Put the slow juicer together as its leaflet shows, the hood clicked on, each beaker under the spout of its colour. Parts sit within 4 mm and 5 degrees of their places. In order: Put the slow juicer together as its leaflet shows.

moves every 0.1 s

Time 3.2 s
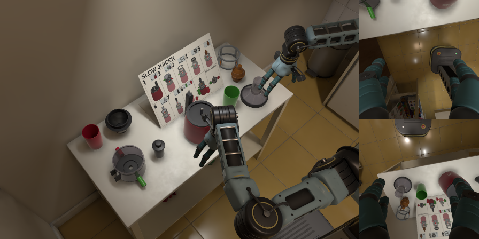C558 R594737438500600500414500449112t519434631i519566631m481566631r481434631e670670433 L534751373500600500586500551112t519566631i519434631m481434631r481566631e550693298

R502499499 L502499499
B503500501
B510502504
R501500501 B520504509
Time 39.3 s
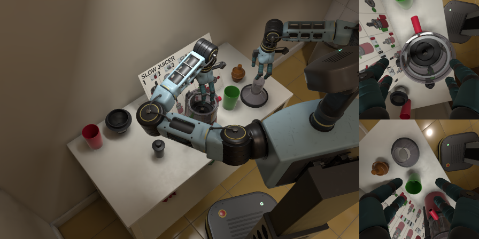C558 R588764477498600499511499401055t519465631i519535631m481535631r481465631e660693452 L522759447501600500540500408103t518560631i519440631m481441631r481559632e482719385

L433496497501473498500i500499500
L431497497502470498500
L432499498502469499500
L432501498502468499500
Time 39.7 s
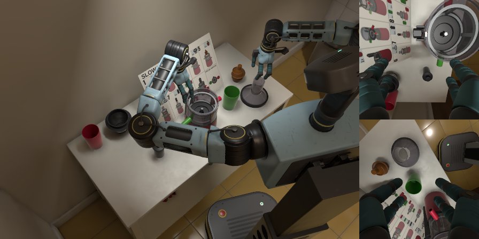C558 R588764477498600499511499401055t519465631i519535631m481535631r481465631e660693452 L498758446504600503569500428104t518560631i519440631m481441631r481559631e477716373

L433503498502468499500
L432505497502468499500
L433507497503468500500
L434510497503468500500
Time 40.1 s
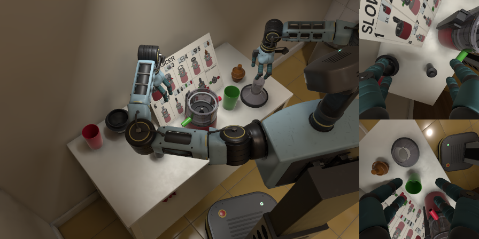C558 R588764477498600499511499401055t519465631i519535631m481535631r481465631e660693452 L475761446504600507591499459104t518560631i519440631m481441631r481559631e475715366

L435514498503468500500
L436519498503469500500
L438524498503469501500
L441531498503469502500
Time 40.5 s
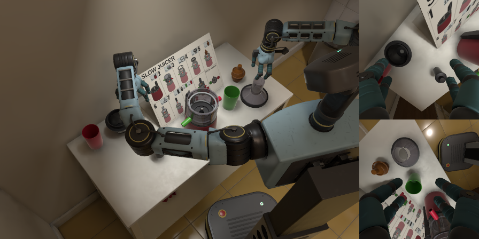C558 R588764477498600499511499401055t519465631i519535631m481535631r481465631e660693452 L452767445502599511600499495104t518560631i519440631m481441631r481559631e475715365

L446537499503468502500
L453546499503468502500
L461552499503470502500
L472557499503475502500
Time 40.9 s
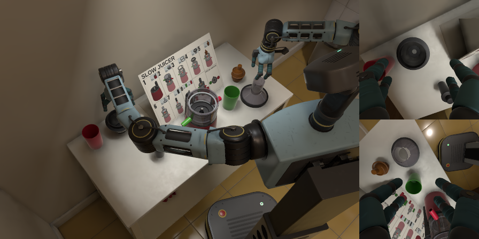C558 R588764477498600499511499401055t519465631i519535631m481535631r481465631e660693452 L437781445497599513596499527104t518560631i519440631m481441631r481559631e477720371

L481556499502482502500
L490547499501489502500
L497533500
L501519500
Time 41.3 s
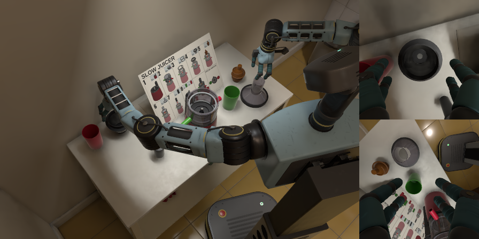C558 R588764477498600499511499401055t519465631i519535631m481535631r481465631e660693452 L431797444494599514590500543104t518560631i519440631m481441631r481559631e480726376

hold
hold
hold
hold
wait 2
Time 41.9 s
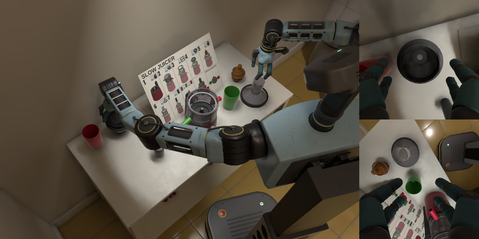C558 R588764477498600499511499401055t519465631i519535631m481535631r481465631e660693452 L431800445493599514590500543104t518560631i519440631m481441631r481559631e481727377

L504498500
hold
hold
hold
L502506499
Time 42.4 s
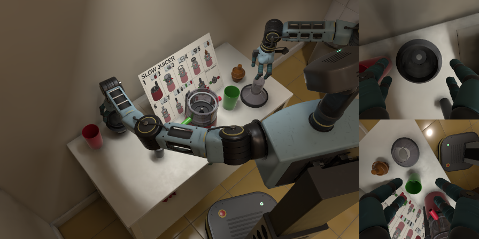C558 R588764477498600499511499401055t519465631i519535631m481535631r481465631e660693452 L432799445493599514590500543104t518560631i519440631m481441631r481559631e480727377

L502514499501499500500
L503521498
L503523499
L502521498
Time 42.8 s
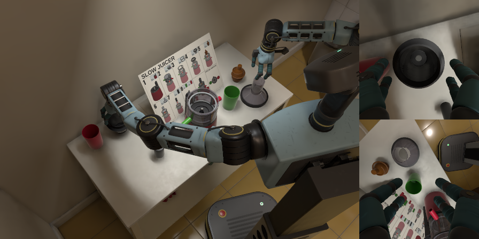C558 R588764477498600499511499401055t519465631i519535631m481535631r481465631e660693452 L432805445493599514590500544104t518560631i519440631m481441631r481559631e482729379

L502517499
L501510498
hold
hold
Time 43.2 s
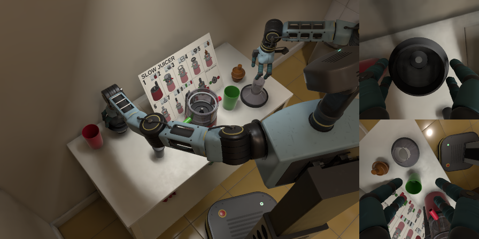C558 R588764477498600499511499401055t519465631i519535631m481535631r481465631e660693452 L432810445493599515590500544104t518560631i519440631m481441631r481559631e484731382

L502499499
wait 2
Lt500495500i500504500m500504500r500496500
hold
Lt500495500i500504500m500504500
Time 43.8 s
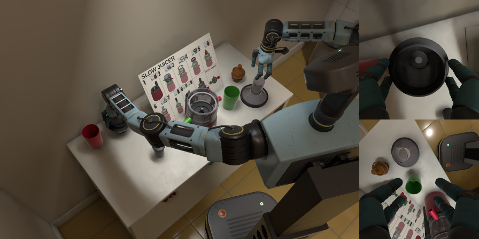C558 R588764477498600499511499401055t519465631i519535631m481535631r481465631e660693452 L432811445493599515590500544097t518556631i519443631m481443632r481557632e484731382

Lt500495500i500504500m500504500r500496500
Lt500495500i500504500m500504500
Lt500495500i500504500r500496500
Lt500501500i500504500m500499500r500496500
Lt500501500i500499500
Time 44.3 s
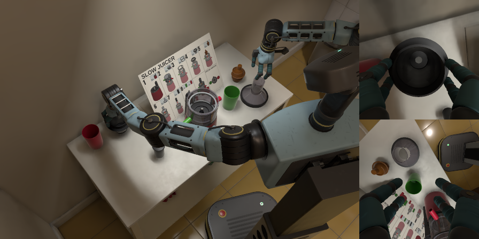C558 R588764477498600499511499401055t519465631i519535631m481535631r481465631e660693452 L432811445493599514590500544089t518552631i519447631m481446631r481552631e484731382

Lt500499500i500499500r500501500
Lt500490501i500512501m500513501r500489501
Lt500482500i500526500m500526500r500476500
Lt500477499i500535498m500535498r500466497
L503492499
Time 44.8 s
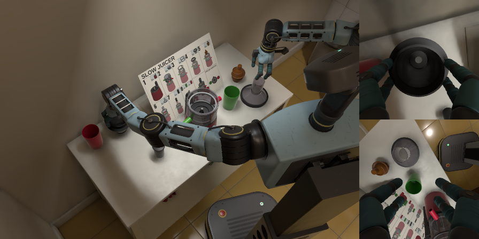C558 R588764477498600499511499401055t519465631i519535631m481535631r481465631e660693452 L432811445493599514590500544085t519550631i519448631m481448631r481550632e484731382

L504480499
L510466498500502500500i500534498r500469498
L522455495500506500500
L534451492500511500500
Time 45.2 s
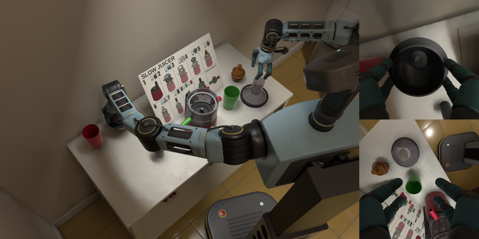C558 R588764477498600499511499401055t519465631i519535631m481535631r481465631e660693452 L434804445493599514590500543084t519549631i519448631m481448631r481549632e480727374

L542450490500517500500
L546453490500521499500
L547455491499524499500
L547457492499525499500
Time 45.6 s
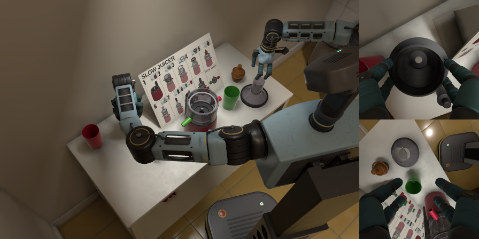C558 R588764477498600499511499401055t519465631i519535631m481535631r481465631e660693452 L447788442495599516597501525084t519549631i519448631m481448631r481549632e475719361

L546457492499525499500
L546458491500525499500
L547458491500525499500
L548458492500525499500
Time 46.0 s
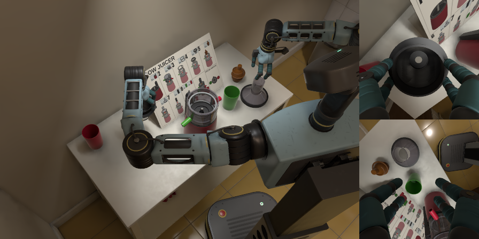C558 R588764477498600499511499401055t519465631i519535631m481535631r481465631e660693452 L464772440500599516600501492084t519549631i519448631m481448631r481549632e474713354

L548459492499525499500
L548459492499525499500
L548460492499525499500
L548460492500525499500
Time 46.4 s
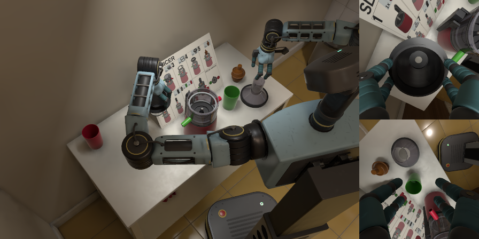C558 R588764477498600499511499401055t519465631i519535631m481535631r481465631e660693452 L478760437504599515594501467084t519549631i519448631m481448631r481549632e474710353

L549461491500525499500
L551461491500525499500
L552463491499525499500e499499517
L553467491499523500500
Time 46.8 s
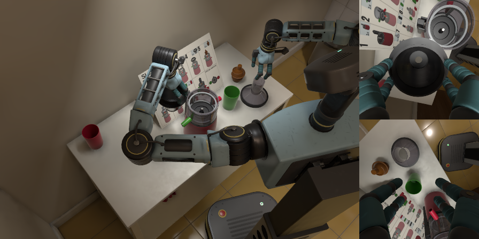C558 R588764477498600499511499401055t519465631i519535631m481535631r481465631e660693452 L497746434509599513579500439084t519549631i519448631m481448631r481549632e474710355

L554473491499519500500
L547485492500514500500
L534498494500508499500
L520506496500504499500
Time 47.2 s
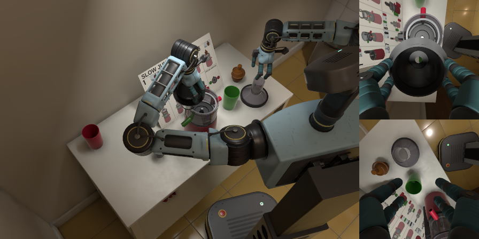C558 R588764477498600499511499401055t519465631i519535631m481535631r481465631e660693452 L513740432511599510566501425084t519549631i519448631m481448631r481549632e474710361

hold
hold
hold
hold
L503499501
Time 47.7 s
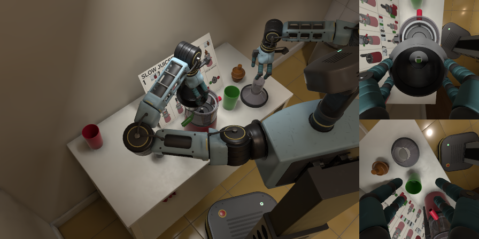C558 R588764477498600499511499401055t519465631i519535631m481535631r481465631e660693452 L515741432512599510565500424084t519549631i519448631m481448631r481549632e474711362

L511499507
L520500514
L529502521
L533506525499500501500
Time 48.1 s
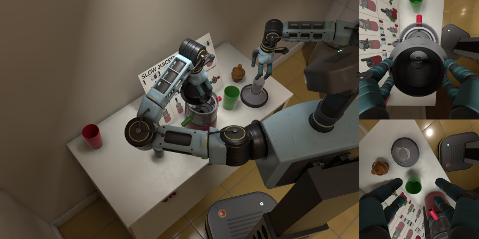C558 R588764477498600499511499401055t519465631i519535631m481535631r481465631e660693452 L518742435512599510565500424084t519549631i519448631m481448631r481549632e475713369

L528516521
L520527514
L511534506
L505536500
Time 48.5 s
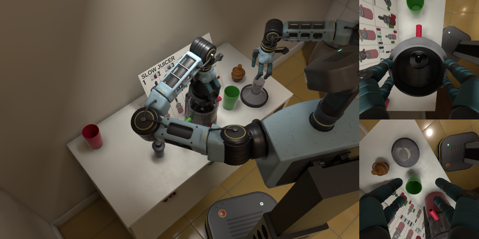C558 R588764477498600499511499401055t519465631i519535631m481535631r481465631e660693452 L527750442511599508566499424084t519549631i519448631m481448631r481549632e478717378

L501531498
L501524498
L501519499
L501517499
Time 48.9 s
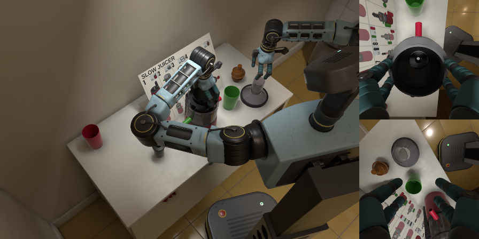C558 R588764477498600499511499401055t519465631i519535631m481535631r481465631e660693452 L527759442511599509565500424084t519549631i519448631m481448631r481549632e478720376

L501517499
L501517499
L501516499
L501514499
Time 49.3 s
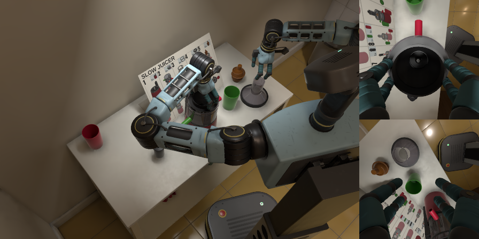C558 R588764477498600499511499401055t519465631i519535631m481535631r481465631e660693452 L527765442511599509565500424084t519549631i519448631m481448631r481549632e478721375

L501512499
L501512499
hold
L501502500
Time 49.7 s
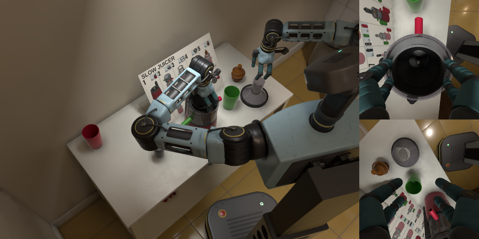C558 R588764477498600499511499401055t519465631i519535631m481535631r481465631e660693452 L527769442511599509565499424084t519548631i519449631m481448631r481549632e478723374

hold
hold
hold
L501500499
Lt500490501i500517501m500517501r500484501
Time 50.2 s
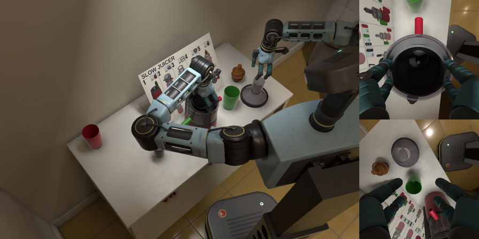C558 R588764477498600499511499401055t519465631i519535631m481535631r481465631e660693452 L527769442511599509565500424084t519549631i519448631m481448631r481549632e478723374

Lt499500500i500499500m500500501r500499500
Lt500502500i500498500m500498500r500502500
Lt500504500i500496500m500496500r500504500
Lt500507500i500495500m500495500r500506500
Lt500507500m500494500r500507500
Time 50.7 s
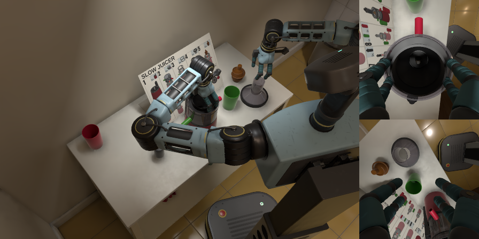C558 R588764477498600499511499401055t519465631i519535631m481535631r481465631e660693452 L527769442511599509565500424093t519554631i519444631m481446632r481551632e478722374

Lt499503500i500499500m500492499r500508499
Li500502500m500491498r500509498
L500496499i500502500m500490497r500510498
L500489499m500489497r500512497
L500480499m500488496r500512497
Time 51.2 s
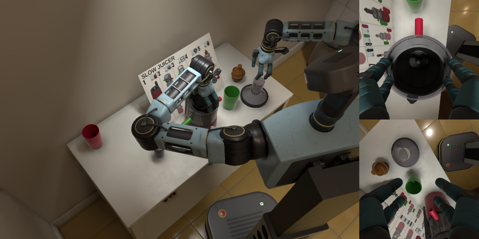C558 R588764477498600499511499401055t519465631i519535631m481535631r481465631e660693452 L527768442511599509565500424097t518557631i519444631m481445632r481553632e478722374

L501472499m500488497r500512497
L502472499m500501499r500500499
L502477499m500507501r500495501
L501486500m500508501r500493501
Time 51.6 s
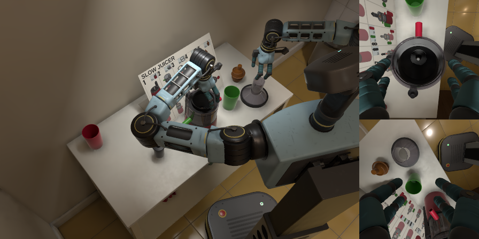C558 R588764477498600499511499401055t519465631i519535631m481535631r481465631e660693452 L527759442511599509565500424097t518557631i519444631m481439630r481560630e478720375

L501493500m500505501
hold
hold
Lm500501500
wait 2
